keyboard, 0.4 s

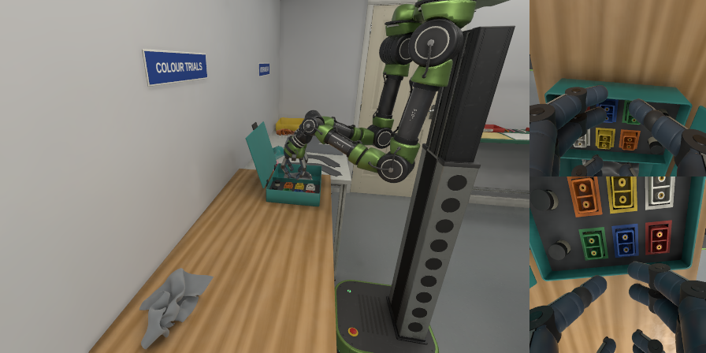R 146 461 1214, -1 100 -5, 98 0 -21, 19, tips 0 -19 146, 12 18 147, -12 17 147. L 126 463 1123, 2 100 6, -98 0 21, 20, tips 0 19 146, 12 -18 147, -12 -18 147. Base. Camera 1494, 0 38 92, 100 0 0

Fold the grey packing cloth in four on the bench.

R> d1 w4 L> d1 w4 B 7 31 0.0
